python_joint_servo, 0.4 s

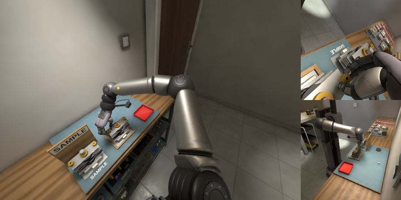R joints 119 46 54 92 147 69 96, 462 -112 122, 0 -1 -100, -34 94 -1, 12, tips 14 27 103, 20 53 105, 5 52 105, -8 34 52. Torso joints 764. Base. Camera 112 -59 583, 54 -51 -67, -69 -73 0
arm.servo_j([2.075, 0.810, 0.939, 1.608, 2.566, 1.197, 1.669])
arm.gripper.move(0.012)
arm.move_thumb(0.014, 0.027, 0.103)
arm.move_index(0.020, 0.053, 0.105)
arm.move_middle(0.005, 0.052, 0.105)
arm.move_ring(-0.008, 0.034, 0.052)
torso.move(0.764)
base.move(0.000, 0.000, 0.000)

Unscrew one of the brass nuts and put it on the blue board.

arm.servo_j([1.925, 0.505, 1.055, 1.287, 2.459, 1.783, 0.867])
arm.gripper.move(0.000)
arm.move_thumb(0.014, 0.036, 0.100)
arm.move_index(0.019, 0.048, 0.103)
arm.move_middle(0.005, 0.046, 0.102)
arm.move_ring(-0.008, 0.034, 0.049)
